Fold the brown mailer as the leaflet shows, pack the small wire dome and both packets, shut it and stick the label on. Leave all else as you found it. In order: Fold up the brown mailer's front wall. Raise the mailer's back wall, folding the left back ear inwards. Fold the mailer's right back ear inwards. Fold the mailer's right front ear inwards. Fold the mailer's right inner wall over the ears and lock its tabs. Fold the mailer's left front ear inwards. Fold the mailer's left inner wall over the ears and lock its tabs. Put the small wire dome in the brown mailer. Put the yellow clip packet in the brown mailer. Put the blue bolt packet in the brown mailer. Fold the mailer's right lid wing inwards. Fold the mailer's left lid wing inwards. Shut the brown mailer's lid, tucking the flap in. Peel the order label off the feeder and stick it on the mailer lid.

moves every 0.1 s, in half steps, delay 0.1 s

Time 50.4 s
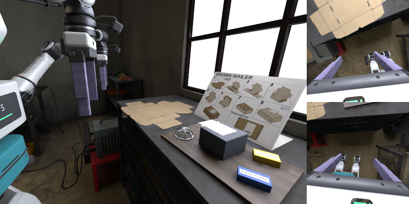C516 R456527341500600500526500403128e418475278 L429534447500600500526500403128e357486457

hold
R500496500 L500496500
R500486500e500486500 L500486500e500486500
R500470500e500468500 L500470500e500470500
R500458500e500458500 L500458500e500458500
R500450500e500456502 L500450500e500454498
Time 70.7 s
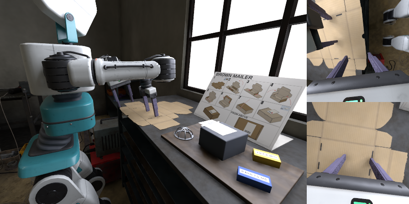C516 R497576457519597512553500415095e508504378 L455565467522597514419526448080e410500527

L504502504
hold
hold
hold
L504518502
L504536502
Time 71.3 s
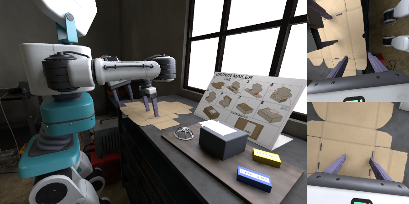C516 R497576457519597512553500415095e508504378 L455565468522597514419526448080e409500527

L504542504500502500500
L504542504
L504542504
L506540505e498516502
L509524507e498504502
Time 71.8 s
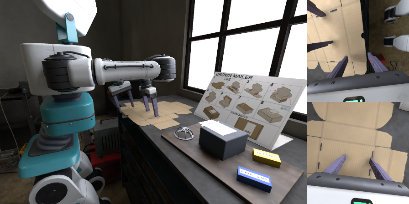C516 R497576457519597512553500415095e508504378 L456575468522597514418526449080e409506527

L513506509
L515500510
L513498507
L511484507
L515468510
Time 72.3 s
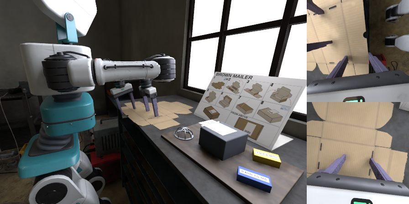C516 R497576457519597512553500415095e508504378 L458578470521597514418526449081e409507527

L521458512496500496500
L530452517495500493500
L544448525491500491500
L555450532487500491500
L566466539484500496500
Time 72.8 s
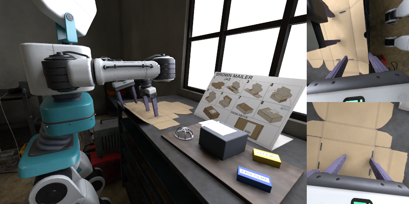C516 R497576457520597512552500415095e508504379 L462567472523597509418525449082e405502529

L570488544483502504500
L568512544485502510500
L560526539489500511500
L539526526495500508500
L518512516498498504500
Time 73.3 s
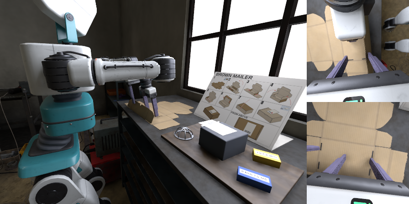C516 R497576457520597512552500415095e508504379 L477565482518598494416512447081e405504529

L494472519498488504500e487478505
L478440532495474506500
L498448552491460511500
L527476567488450517500
L534494560490446515500
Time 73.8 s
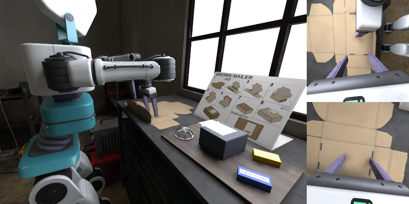C516 R497576457520597512552500415094e508504379 L477558489512599491427503432080e403501530

L523500545495446511500
L514504534497444508500
L513506530497444506500
L511508527499444506500e502490498
L511508525499444508500e504488496
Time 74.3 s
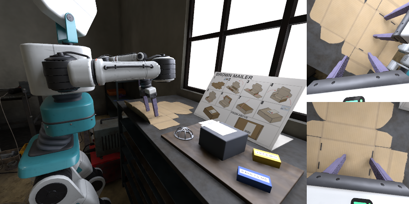C516 R497576457520597512552500415094e508504379 L483557501507599490470492405080e406501528

L511506525499444508500e506498497
L509510525499442508500e506500497
L513516526499442506500
L517528526499444506500
L529554525499450506500
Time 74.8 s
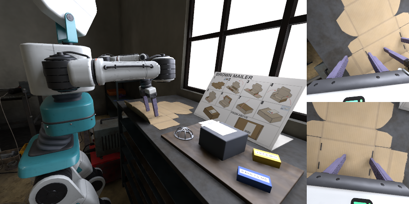C516 R497576457520597512552500415094e508504379 L485559508506600492524491403080e408499527

L536572524499458506500
L525552515500476502500
L510520505500492500500
hold
L502502502
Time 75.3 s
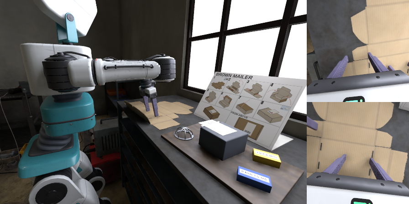C516 R497576457520597512552500415094e508504379 L491571512504600493553492415080e414504525

L502504502500500500475
L504514502
L506526503500502500500
L508532503
L508530501500502500500
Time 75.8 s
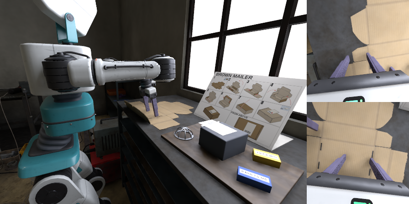C516 R497576457520597512552500415094e508504379 L491574512504600493552492415058e414506525

L509520495
L509506491
L511502489
L509498491
L509482489
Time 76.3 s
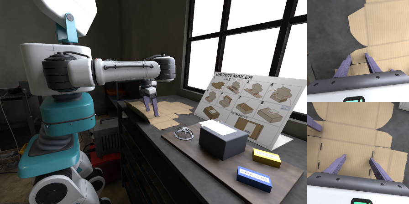C516 R497576457520597512552500415094e508504379 L493577511504600494552493415056e416507523

L509466487e504476496
L514458483
L517462478
L519466472
L519474474
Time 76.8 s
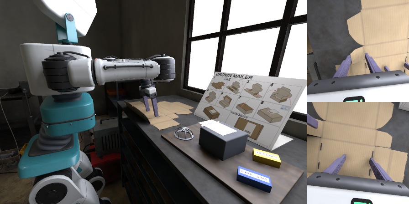C516 R497576457520597512552500415094e508504378 L494568508503600495552494415057e417503522

L504494498
L487518527
L482538536
L487546527
L499540506
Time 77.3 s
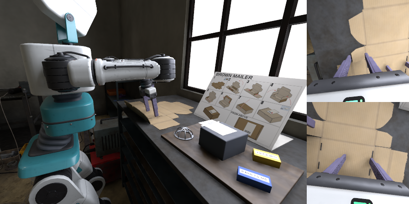C516 R497576457520597512552500415094e508504378 L492570511504600493551492415055e416503523

L509528489498500498500
L514498479491500493500
L514472479483500490500
L517460474481502490500
L521466470487502494500
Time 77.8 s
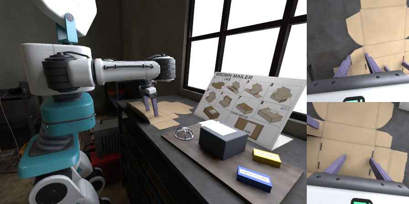C516 R497576457520597512552500415094e508504378 L494570508509599486551483416056e414506525

L523482472499500506500
L524498479512500515500e559480460
L525514495520502522500e573478444
L523522509522502523500
L515516510515500514500
